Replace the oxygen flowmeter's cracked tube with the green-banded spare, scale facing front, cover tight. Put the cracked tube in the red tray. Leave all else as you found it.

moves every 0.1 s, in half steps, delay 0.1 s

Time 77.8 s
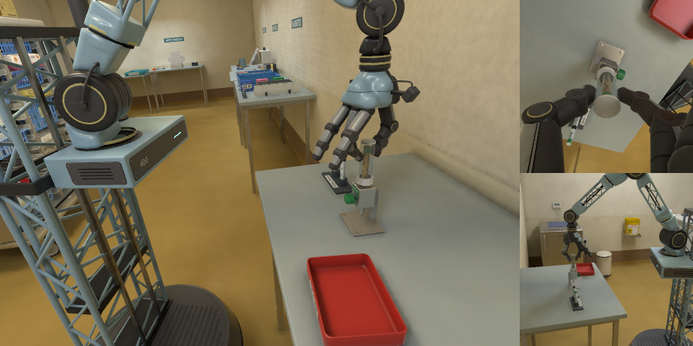C525 R556564403500600499413500451025t500475675i530615665m500524677r470615665e469424431

R498500500502404500500i500492505r500492505
R498500500500404500500i500492505r500492505
R498500502500404500500i500492505r500492505
R500498502500402500500i500492505r500492505e492498458
R500498498502404500500i500492504r500492504
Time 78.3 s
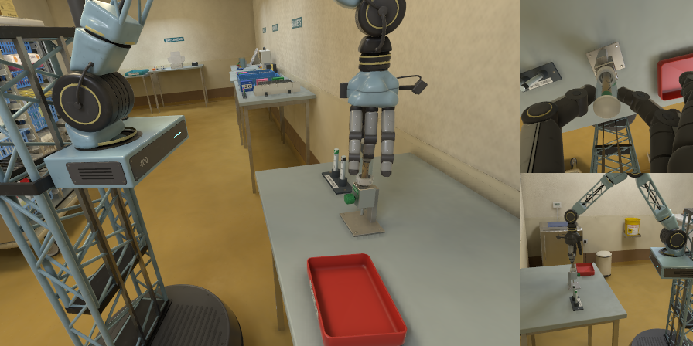C525 R556564403500600499482499402025t500475675i530603672m500524677r470603672e468422422

R500498498502404500500
R500498500502404500500
R500500500500404500500i500497501r500497501
R500500498500404500500
R500500500500404500500
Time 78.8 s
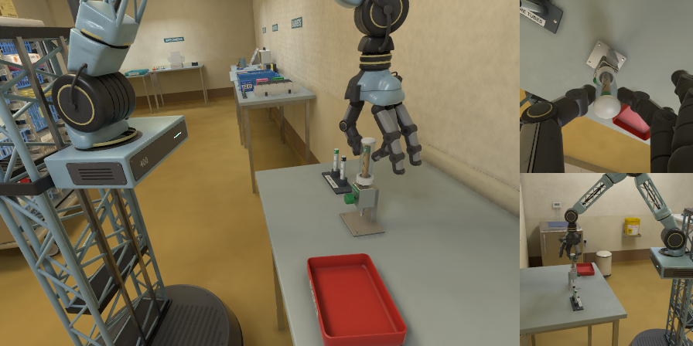C525 R556564403500600499564500423025t500475675i530595676m500524677r470595676e466422412

R500500500502404500500
R498500500502404500500
R498498498500404500500
R500498500500404500500
R500500500500404500500e497506455
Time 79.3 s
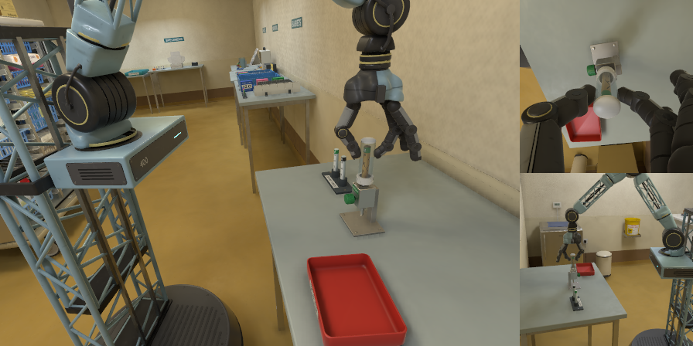C525 R556563403500600499600500500025t500475675i530594676m500524677r470594676e465423404

R500500500502404500500
R500500498502404500500
R500498500500402500500
R500500500500402500500
R500500500500400500500
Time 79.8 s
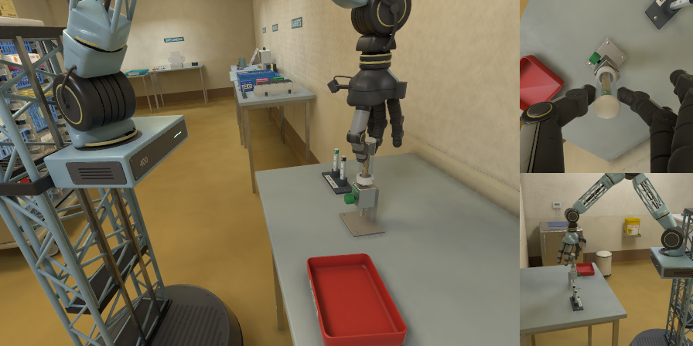C525 R556563403500600500556500583025t500475675i530594676m500524677r470594676e464426391

R500500500500400500500
R500500500500400500500
R500500500500400500500
R500498498502400500500
R500498500502398500500e494524445
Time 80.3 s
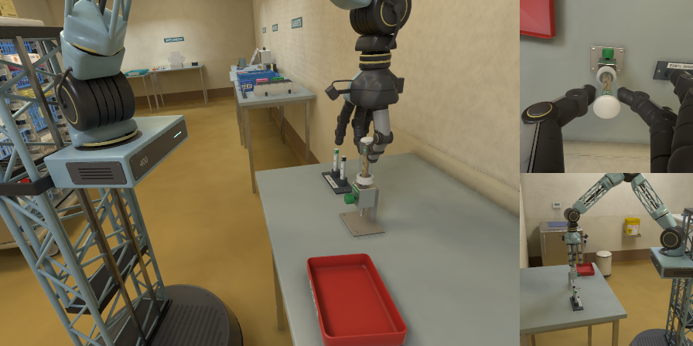C525 R556563403500600500478500598025t500475675i530594676m500524677r470594676e463429382

R500500500500398500500
R498500500500400500500
R500500500500402500500
R500500500500404498500
R500500500500404498500
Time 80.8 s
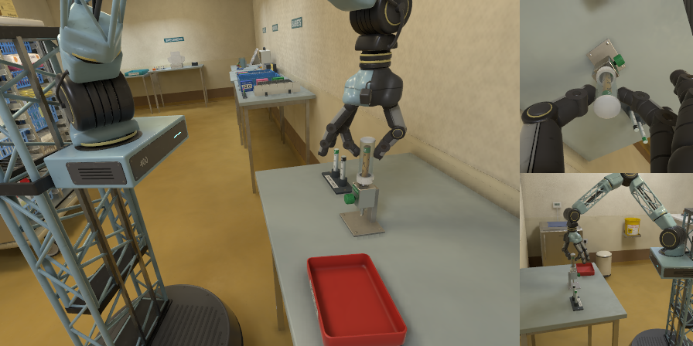C525 R556563403500600500406500535025t500475675i530594676m500524677r470594676e462436367

R500498500500406500500e500534449
R500494500500426500500
R500492500500450500500
R498492502500474500500
R500496502
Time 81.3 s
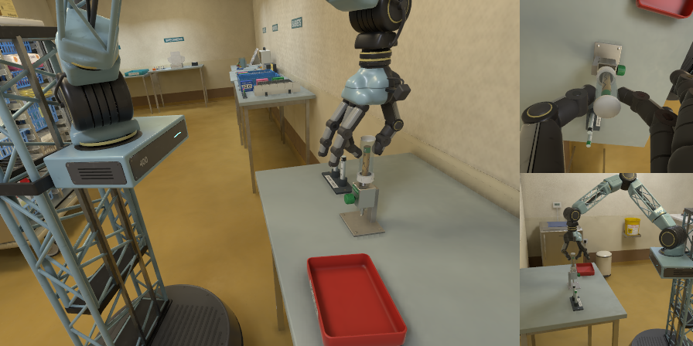C525 R556562403500600500403500477025t500475675i530594676m500524677r470594676e462442359

hold
R500500498500500500500
R500500500
R500498500
R498482500
R498462500
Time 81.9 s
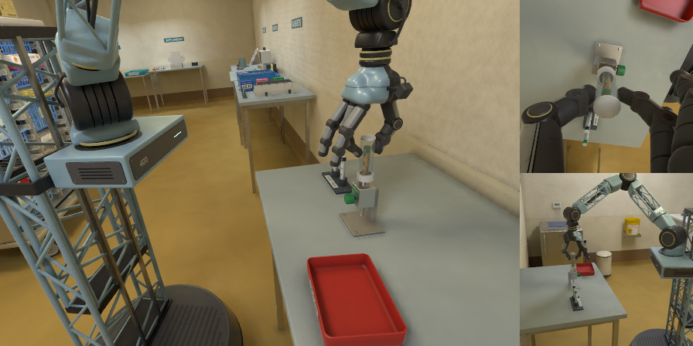C525 R556562403500600500403500477025t500475675i530594676m500524677r470594676e462442359

R498438502
R500424502
R500416502
R496416501
R481428507500504500500
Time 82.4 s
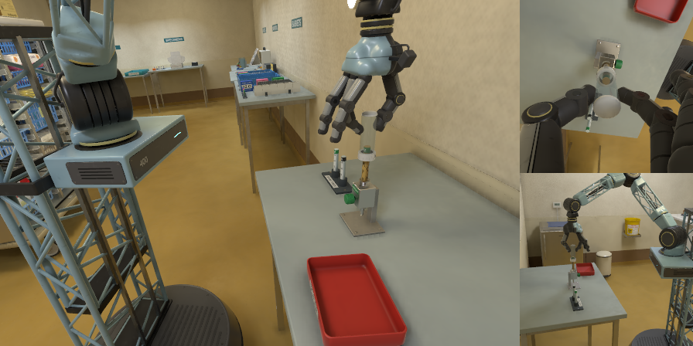C525 R556546403500600500403500477025t500475675i530594676m500524677r470594676e456436361

R463442517500508500500e459478502
R439464527500512502500e453484489
R420488534502516502500e445474500
R415516538500518502500e447464516
R419540538500518502500e460468522
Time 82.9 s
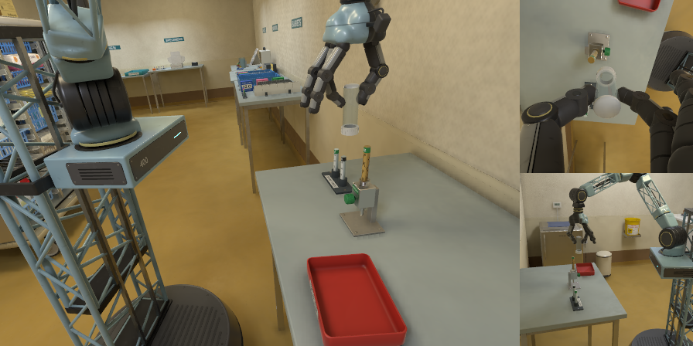C525 R544534408500600500401500485025t500475675i530594676m500524677r470594676e444428363

R435564531500518502500
R448582522502518502500
R463594519502518500500
R474600512502518500500
R481604507500518502500
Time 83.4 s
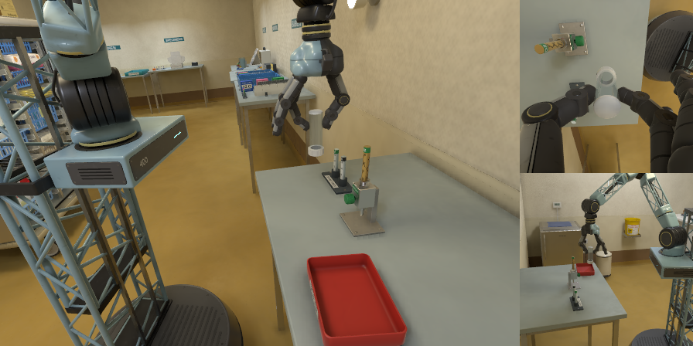C525 R527554416500600500400500503025t500475675i530594676m500524677r470594676e443425368

R483604506500518502500
R485604508500518500500
R485604508500518500500
R487596508500516500500e558526517
R489584506500514500500e554522520
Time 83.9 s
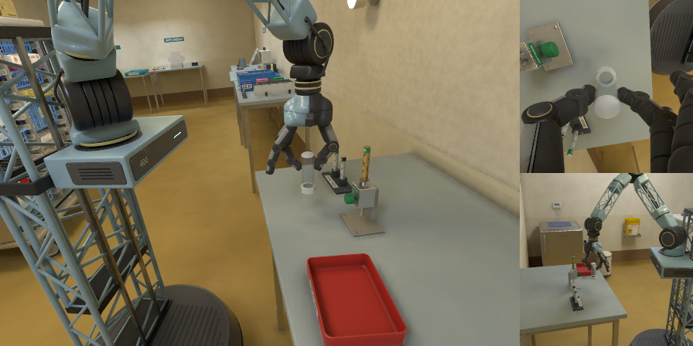C525 R523578418499600500402499518025t500475675i530594676m500524677r470594676e455431368

R491562503500510498500e540518514
R494542501e529516506
R498526500500502500500e518512503
R498516500e512508502
Re506504501
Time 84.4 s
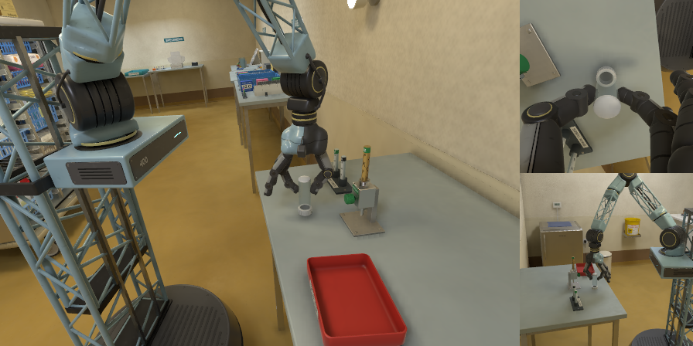C525 R522594418499600500403499526025t500475675i530594676m500524677r470594676e465436371

hold
R500500500
hold
Rt500518493m500470487
Rt500507498m500488497
Rt500499500m500500501
Rm500501500
R500502500500502500500t500499500
Rm500500499
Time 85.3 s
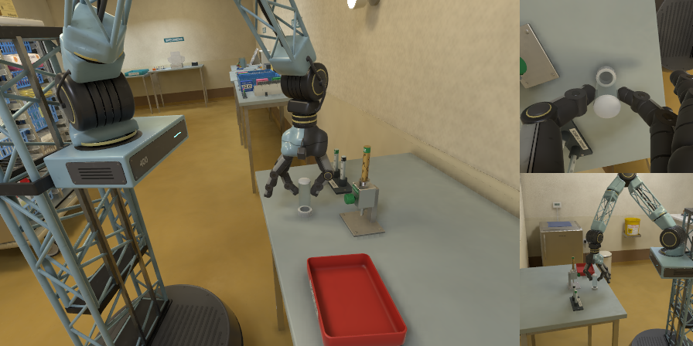C525 R522594418499600500403499526029t500473675i530594676m500525678r470594676e466436371

R500498500t500498500m500502500
R500480500t500494500i500509496m500505500r500509496
R500460500t500493500i500517491m500506500r500517491
R502434500496500499500t500495500i500517491m500504500r500517491
R505416497494500501500i500516489r500516489
